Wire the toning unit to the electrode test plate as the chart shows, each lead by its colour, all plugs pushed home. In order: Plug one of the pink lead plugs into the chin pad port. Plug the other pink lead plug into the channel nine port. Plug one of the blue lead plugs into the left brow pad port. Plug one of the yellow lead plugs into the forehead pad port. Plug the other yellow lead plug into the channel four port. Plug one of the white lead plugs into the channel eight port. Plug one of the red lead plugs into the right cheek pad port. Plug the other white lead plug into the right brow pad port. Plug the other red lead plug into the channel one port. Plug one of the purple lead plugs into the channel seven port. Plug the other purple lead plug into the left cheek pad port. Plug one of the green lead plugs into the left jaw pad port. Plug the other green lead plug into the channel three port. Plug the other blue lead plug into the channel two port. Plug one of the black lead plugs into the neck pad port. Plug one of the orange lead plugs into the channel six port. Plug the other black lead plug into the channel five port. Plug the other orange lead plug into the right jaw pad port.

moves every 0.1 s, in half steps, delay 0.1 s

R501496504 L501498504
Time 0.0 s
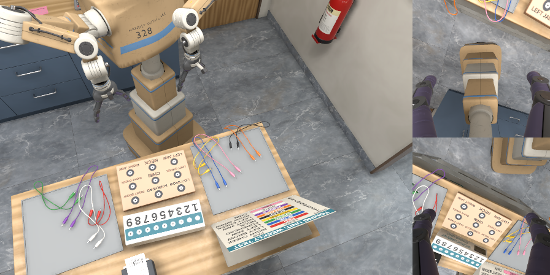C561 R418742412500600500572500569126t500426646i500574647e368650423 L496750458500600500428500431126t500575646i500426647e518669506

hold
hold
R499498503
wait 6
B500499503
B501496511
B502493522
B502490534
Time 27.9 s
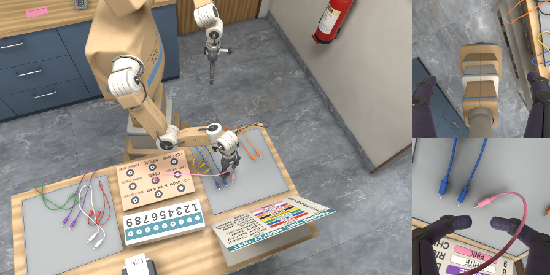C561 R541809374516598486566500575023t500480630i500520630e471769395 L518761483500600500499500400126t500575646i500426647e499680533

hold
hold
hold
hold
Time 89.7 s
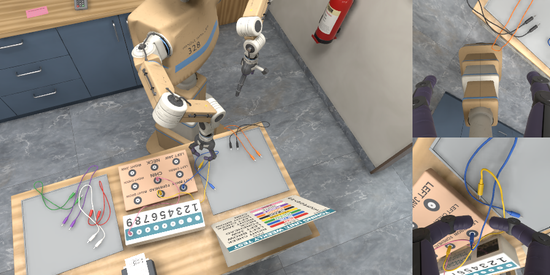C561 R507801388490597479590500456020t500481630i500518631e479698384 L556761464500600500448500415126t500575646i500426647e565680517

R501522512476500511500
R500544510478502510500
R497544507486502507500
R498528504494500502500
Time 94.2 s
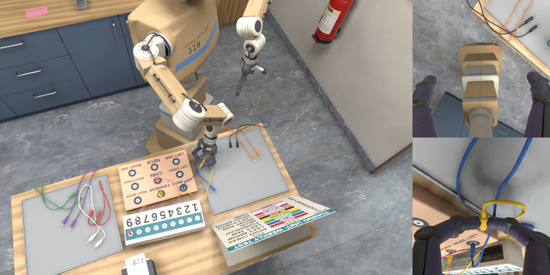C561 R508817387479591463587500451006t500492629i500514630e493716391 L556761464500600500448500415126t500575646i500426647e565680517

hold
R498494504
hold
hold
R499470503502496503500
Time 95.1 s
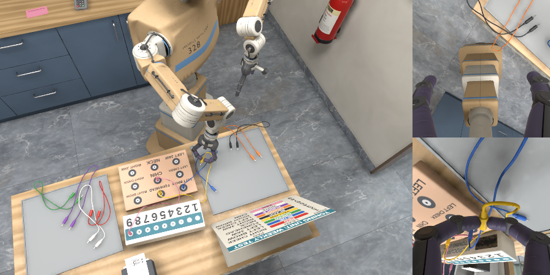C561 R508806387476590464593510463006t500492629i500514630e494706391 L556761464500600500448500415126t500575646i500426647e565680517

R492420481526430545500e505430518
R485430464527428544500e495448511
R476444446527428544500e491464504
R470464434526428543500e491478501
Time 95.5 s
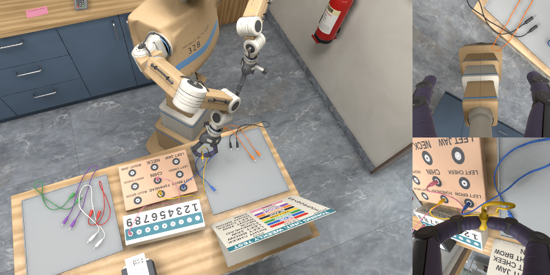C561 R506789382466588466589541519006t500492629i500514630e494691394 L556761465500600500448500415126t500575646i500426647e565680517

R468480425525426541500
R467490423524424542500
R467494423521426541500
R465498420518424541500
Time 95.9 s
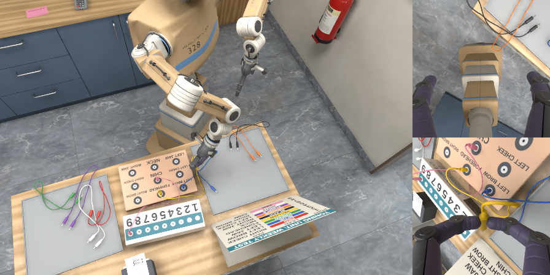C561 R499784366459583463549554568006t500492629i500514630e491688393 L556761464500600500448500415126t500575646i500426647e565680517

R462500419515424540500
R461498418512424543500
R461498418508424543500
R462498415501424548500
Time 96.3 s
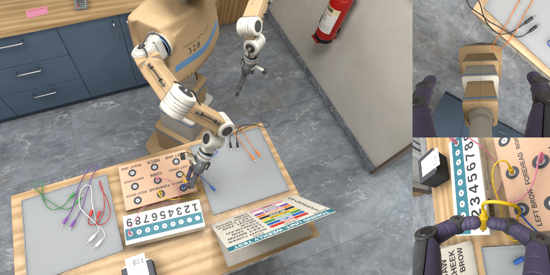C561 R491785347458576450487549586006t500492629i500514630e484693387 L556761464500600500448500415126t500575646i500426647e565680517

R462500415496426551500
R462506415489430556500
R462514419483436557500
R467532430480444559500e482584488
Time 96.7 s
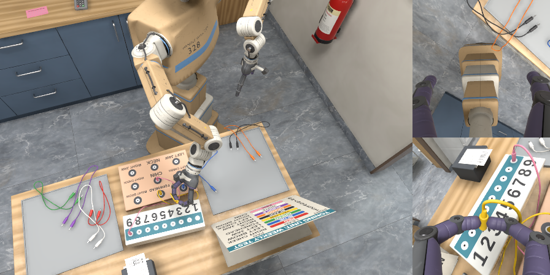C561 R483785327464561429429532563006t500492629i500514630e476701382 L556761464500600500448500415126t500575646i500426647e565680517

R473550446476452557500e493606500
R484556472479468543500e507600510
R494550494486482526500e516576516
R499530506493490512500e511544512
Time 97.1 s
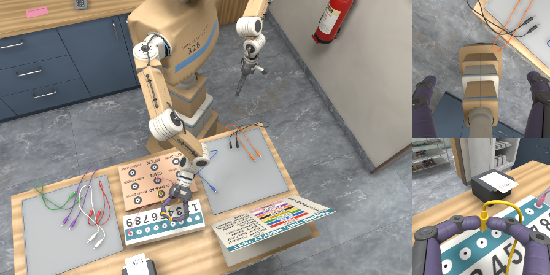C561 R477794314470537412406504533006t500492629i500514630e475719382 L556761464500600500448500415126t500575646i500426647e565680517

hold
hold
hold
R501504502502500496500
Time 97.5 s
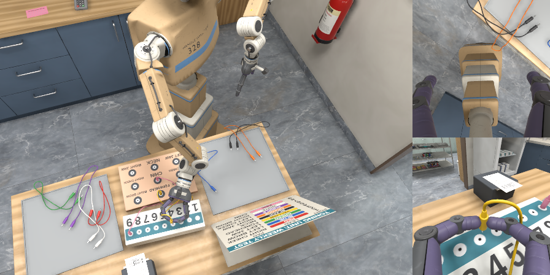C561 R477798314472533410404499529006t500492629i500514630e476725383 L556761464500600500448500415126t500575646i500426647e565680517

R504512502507500496500e492504498
R502514503507500496500e488504496
R502512503507498496500e488502496
R501510504e492506498
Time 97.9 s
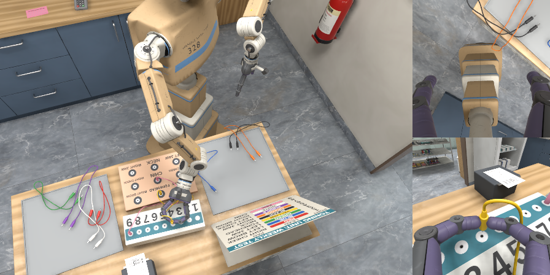C561 R478801314473536411404501529006t500492629i500514630e474725383 L556761464500600500448500415126t500575646i500426647e565680517

R499504503502500499500e496508501
R498504504e497512502
R501504504e497512502
R499506503e497512502
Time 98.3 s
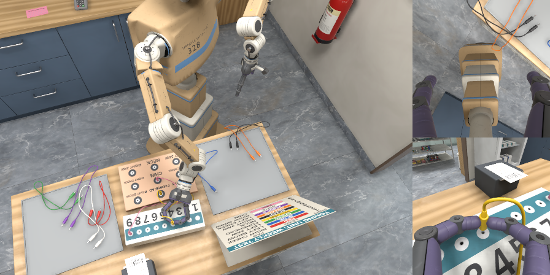C561 R478804314474539412404501529006t500492629i500514630e472726383 L556761464500600500448500415126t500575646i500426647e565680517

R499506503e499512503
Re499510503
hold
hold
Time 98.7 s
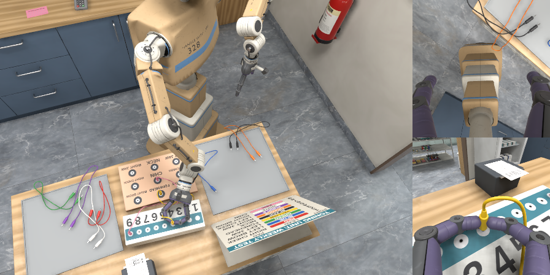C561 R478805314474539412404501529006t500492629i500514630e471728383 L556761465500600500448500415126t500575646i500426647e565680517

hold
hold
R499506503
R499516503
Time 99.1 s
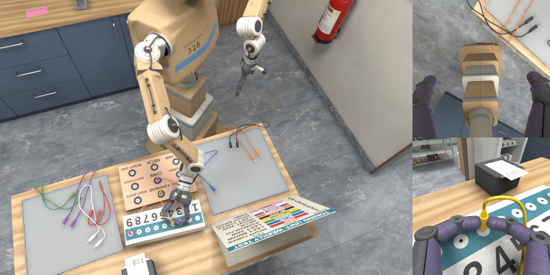C561 R478805314474539412404501529006t500492629i500514630e471728383 L556761464500600500448500415126t500575646i500426647e565680517

R501522504e503522508
R501522504e497524507
R499516503e501516504
hold
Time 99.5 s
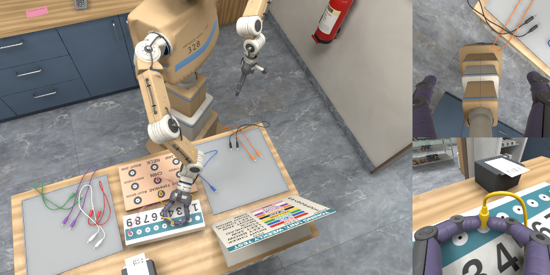C561 R478808314473538411404501529006t500492629i500515630e471731384 L556761465500600500448500415126t500575646i500426647e565680517

R499496503
R499484503
R499482503
hold
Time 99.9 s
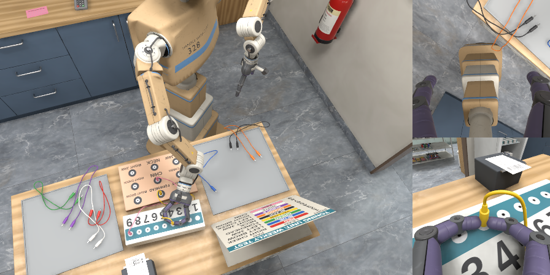C561 R478809314474540412404501529006t500492629i500515630e470731383 L556761464500600500448500415126t500575646i500426647e565680517

hold
hold
hold
R499502503
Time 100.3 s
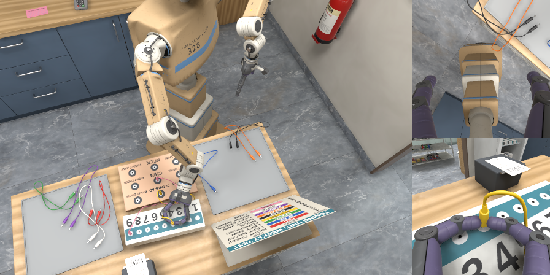C561 R478808314474539412404501529006t500492629i500515630e470730383 L556761464500600500448500415126t500575646i500426647e565680517

R501514504
R501522504
R499522503
R501518504
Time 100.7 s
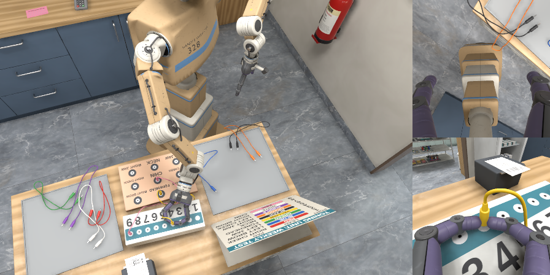C561 R478809314474538411404501529006t500492629i500515630e471732384 L556761465500600500448500415126t500575646i500426647e565680517

R499510506
R499504506e493504500
R499496506e488498496
R499494506e494500499
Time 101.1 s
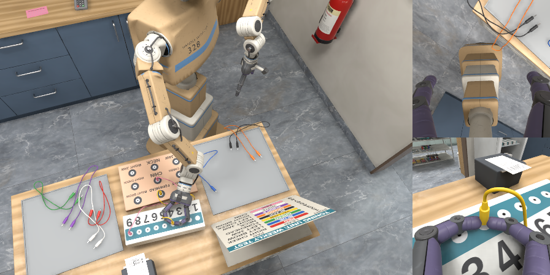C561 R478809314474538411404501529006t500492629i500514630e470732384 L556761465500600500448500415126t500575646i500426647e565680517

Re500502500
hold
hold
hold
